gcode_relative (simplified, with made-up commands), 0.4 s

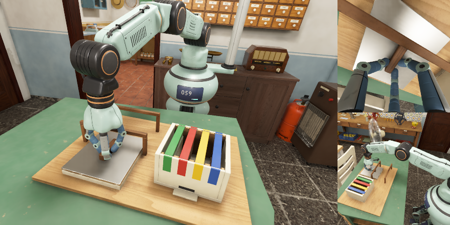R 656 -217 54, -3 -2 -100, 13 99 -2, 20, tips 0 -19 147, 15 10 145, -13 10 145. Base. Camera 1016 -17 391, -88 -9 -47, -14 99 7

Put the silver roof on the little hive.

G91 G1 X-0.1 Y-0.2 Z5.6 A-1.1 B0.5 C0.0 S0.0
M100 (thumb) 0.0 2.2 0.1
M100 (index) 1.1 -1.3 1.8
M100 (middle) -2.2 -1.2 1.1
